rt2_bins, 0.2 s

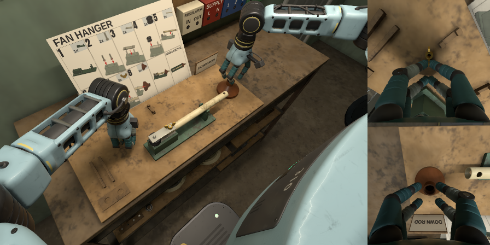R 449 -335 96, 0 -1 -100, 3 100 -1, 25, tips 19 -21 131, 19 21 131, -19 21 131, -19 -21 131. L 491 99 41, 0 0 -100, 74 -67 0, 0, tips 19 7 130, 19 -7 131, -19 -6 130, -19 5 130. Base. Camera 161 178 625, 39 -38 -84, -65 -76 5

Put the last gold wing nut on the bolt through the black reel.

0 128 128 128 128 128 128 197 128 128 128 128 128 128 128 128 128 128 128 128 127 125 140 128 128 162 255 128 128 128 128 128 128 128 128 128 128 128 128 128 128 128
